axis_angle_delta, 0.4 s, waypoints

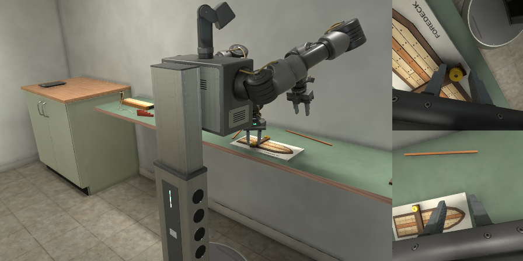R 493 -191 204, 38 2 -92, 7 -100 0, 42. L 349 -17 44, 0 0 -100, -74 67 0, 42. Base. Camera -843 -925 651, 63 70 -34, 74 -68 -4

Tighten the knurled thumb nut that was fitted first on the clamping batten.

right position: 0.0 0.0 0.0
left position: 0.0 0.3 2.6; rotation: 0.10 -0.21 -0.97 0.2; gripper: 7.0
base: 0.0 0.0 0.0
